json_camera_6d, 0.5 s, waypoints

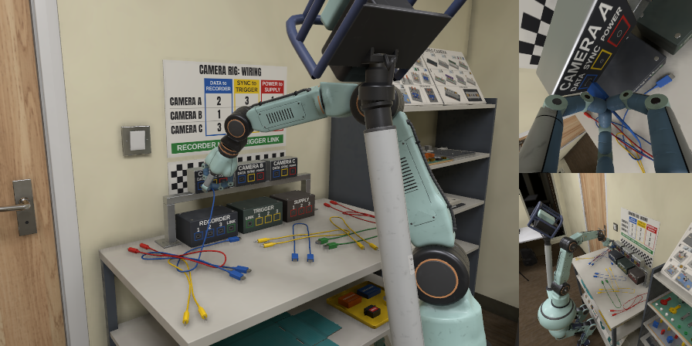R -151 43 1171, -42 69 59, 54 71 -46, 2, tips 0 -7 130, 9 4 132, -8 4 133. Base. Camera 1296, 0 -98 -20
{"arm": {"position": [-0.151, 0.043, 1.171], "rotation": [0.734, -0.126, 0.668, 0.537, 0.710, -0.455], "gripper": 0.002, "thumb": [0.000, -0.007, 0.130], "index": [0.009, 0.004, 0.132], "middle": [-0.008, 0.004, 0.133]}, "base": [0.000, 0.000, 0.000]}

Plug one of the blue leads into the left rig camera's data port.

{"arm": {"position": [-0.155, 0.045, 1.175], "rotation": [0.733, -0.126, 0.668, 0.536, 0.711, -0.455], "gripper": 0.000, "thumb": [0.000, -0.006, 0.129], "index": [0.003, 0.001, 0.128], "middle": [-0.002, 0.001, 0.128]}, "base": [0.000, 0.000, 0.000]}
